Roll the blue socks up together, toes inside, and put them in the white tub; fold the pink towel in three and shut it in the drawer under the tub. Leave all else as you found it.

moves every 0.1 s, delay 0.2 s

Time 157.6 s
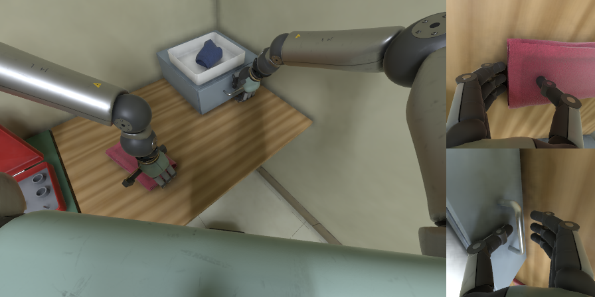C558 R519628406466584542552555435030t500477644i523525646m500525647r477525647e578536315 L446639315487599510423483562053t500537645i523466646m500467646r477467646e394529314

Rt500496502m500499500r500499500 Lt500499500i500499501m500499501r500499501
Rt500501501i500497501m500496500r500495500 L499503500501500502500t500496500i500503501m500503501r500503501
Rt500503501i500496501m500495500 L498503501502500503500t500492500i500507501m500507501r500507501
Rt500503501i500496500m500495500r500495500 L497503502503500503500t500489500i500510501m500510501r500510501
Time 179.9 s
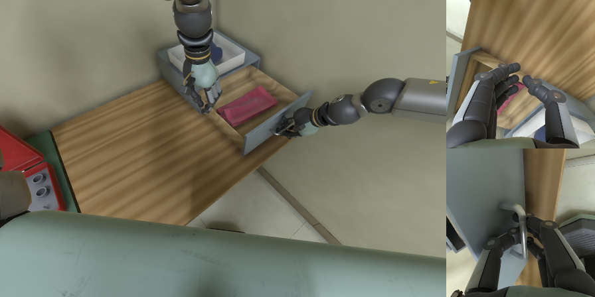C558 R560629354466584542552554435000t500503641i523496643m500512648r477496644e633536276 L483593348501600500407500536005t500512645i523490646m500490647r477490646e419501314

L464493465500488500500
L477495478499493500500
hold
Rt500522484i500495498r500491495
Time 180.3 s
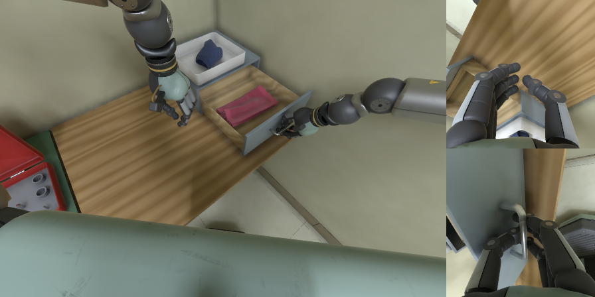C558 R560629355466584542552554435000t500503641i523496643m500512648r477496644e633536276 L470591336501600501402501521005t500512645i523490646m500490647r477490646e404500306

Rt500524481i500497499r500493496 L502500499500500501500
hold
hold
L519502511500508501500t500502500i500498500m500498500r500498500
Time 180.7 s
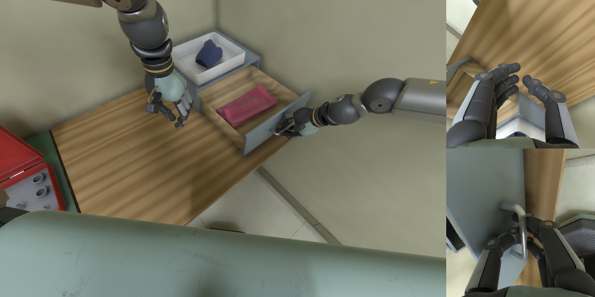C558 R560629354466584542552554435000t500503641i523496643m500512648r477495644e633536276 L469591335500600500402500520005t500512645i523490646m500490647r477490646e403500305

L538505524501516503500t500505500i500494500m500495500r500494500
Rt500522484i500495497r500491495 L548507528502519503500t500508500i500491500m500492500r500491500
Rt500524481i500497498r500494497 L547507527502519503500t500511500i500489500m500489500r500489500e558498518
L544507527502520503500t500512500i500488500m500488500r500488500e559500514
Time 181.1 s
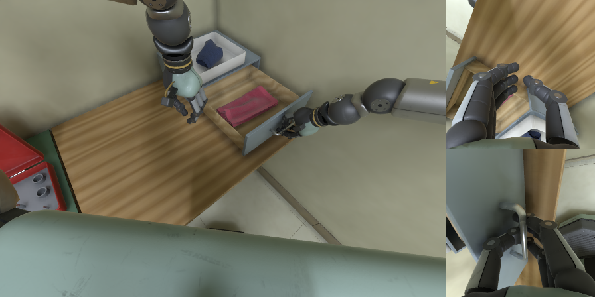C558 R560629354466584542553554435000t500503641i523496644m500512648r477495644e633537276 L480593342498600501406497534010t500515645i523487646m500487647r477487646e413499310

Ri500498499 L543509527502520503500r500492500e558504512
L541514527502519502500e555510510
L537519527503518502500
L532527526504518503500
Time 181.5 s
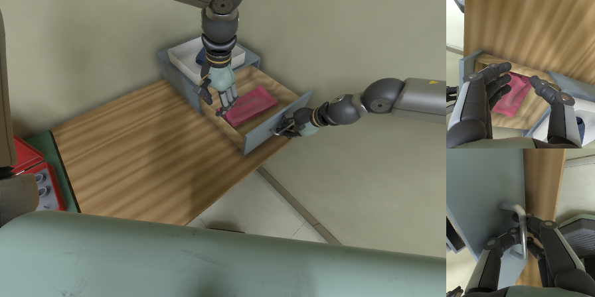C558 R560629354466584542552554435000t500503641i523496643m500512648r477495644e633537276 L499597355494600504421493560033t500526645i523475646m500475647r477475646e438499316

L527532525505518503500
L522534522504517502500
L517533518504515502500e524530509
L510532511503509501500e516530509
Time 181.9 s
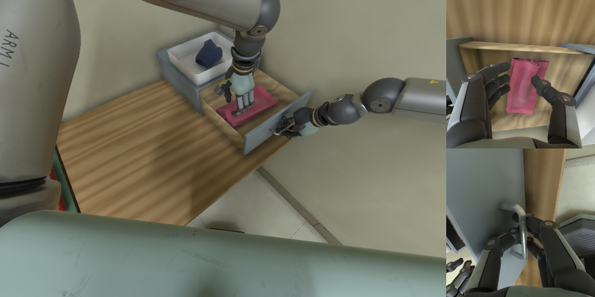C558 R559629354466584542552554435000t500503641i523496643m500512648r477495644e633536276 L513610366491599511440486579036t500528645i523474646m500474647r477474646e459507319

L505530505e508529509
L501527501e503528509
Rt500524480 L499525500e502525508
L498526499
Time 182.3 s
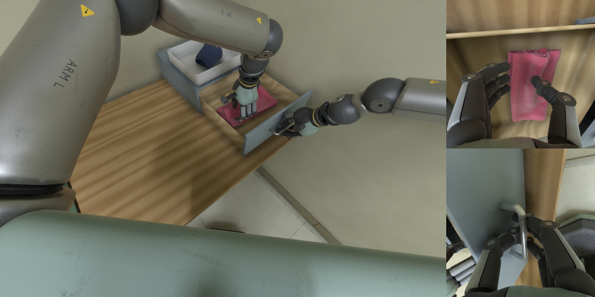C558 R559629354466584542552554435000t500503641i523496643m500512648r477495644e633536276 L518624371491599514450483585036t500528645i523474646m500474647r477474646e466519323

L499523498
L499515498
hold
hold
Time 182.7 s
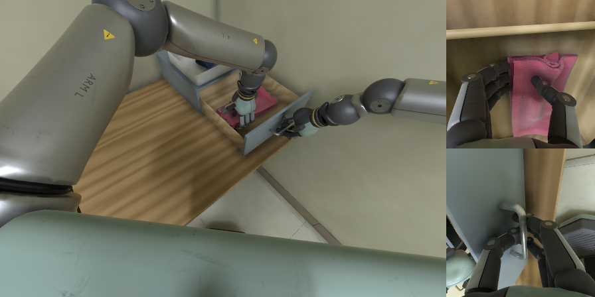C558 R559630354466584542552554435000t500503641i523496643m500512648r477495644e633536276 L518635371491599514449483585036t500528645i523474646m500474647r477474646e467528325

L499502499
L499503499i500500501r500499501
hold
Lr500498501
Lt500499500i500499501
hold
Lt500498500i500501501m500501501r500500501
L498503500502500501500t500495500i500505500m500504500r500504500
Ri500498499 L498503500504500502500t500491500i500508500m500508500r500508500e502505500
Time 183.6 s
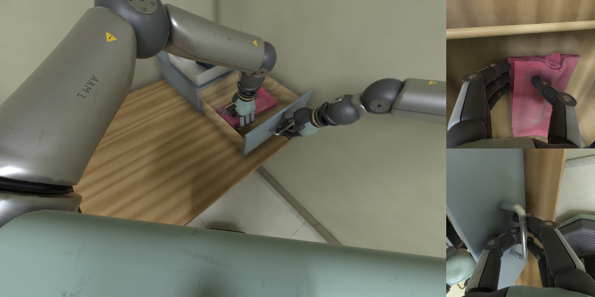C558 R560630355466584542552554435000t500503641i523496643m500512648r477495644e633537276 L518635372492599514449483585036t500528645i523475646m500474646r477475646e467529326

L497503501505500503500t500489500i500505500m500510500r500510500
L496502501504500503500t500494499i500504500m500504500r500504500e504509501
L497502501504500503500t500494499i500504500m500504500r500504500e504510501
Rt500524480 L497502500504500503500t500493498i500502500
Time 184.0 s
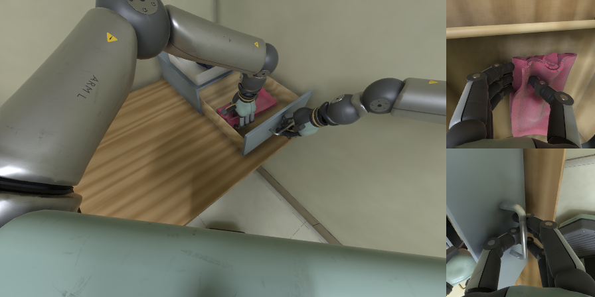C558 R559629355466584542552554435000t500503641i523496643m500512648r477495644e633536276 L518635372489597520450477584022t500522645i523482646m500482646r477483646e468530326

L497501500504500503500t500482493i500507498m500508498r500508498
L497501501504500502500t500471485i500513495m500514495r500514495
L497501500504500502500t500470483i500515494m500516494r500515494
L497501500504500502500t500477488i500511496
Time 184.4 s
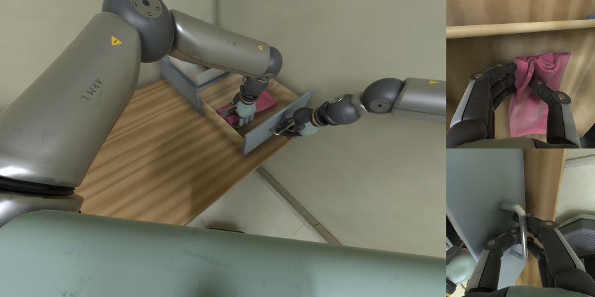C558 R559629354466584542552554435000t500503641i523496643m500512648r477495644e633536276 L517635373485596525451471582012t500514643i523487645m500485646r477488645e469531325

L498501500503500502500t500483491i500507497m500514495r500508496
Lt500486493i500506498m500513496r500506498
Lt500488495i500504499m500512497r500505499
Lt500489496m500511497r500504499
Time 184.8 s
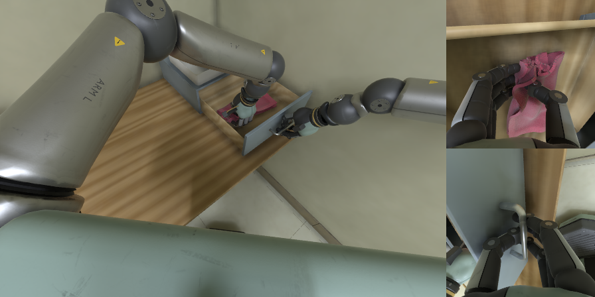C558 R559629355466584542552554435000t500503641i523496643m500512648r477495644e633536276 L517635374483594529452466581007t500509641i523491644m500484646r477492644e470531325

Lt500490496i500503499m500510497
L498502499t500495500i500500502m500499500r500499501
Lt500493499m500515495
Lt500493499m500516495r500500501
hold
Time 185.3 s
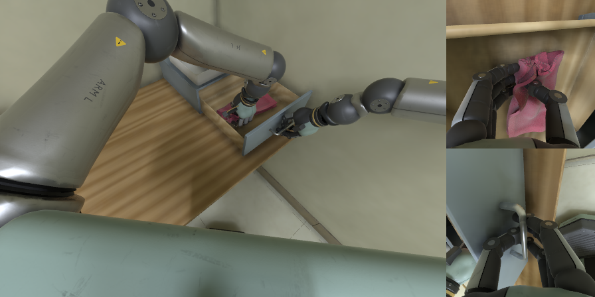C558 R559629355466584542552554435000t500503641i523496643m500512648r477495644e633536276 L517635374483594530452466581008t500510643i523489646m500484646r477489646e471531325

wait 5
Lm500515495
hold
hold
L497488501
L496474504
L496467506m500515494
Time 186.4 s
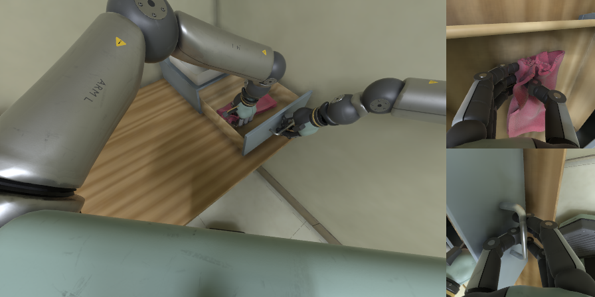C558 R559629355466584542552554435000t500503641i523496643m500512648r477495644e633536276 L517635374483594529452466581007t500511644i523489647m500486647r477489647e471531325

Rt500524480 L495467506
L493469509501500501500
L490470512502500501500
L489471513502500501500
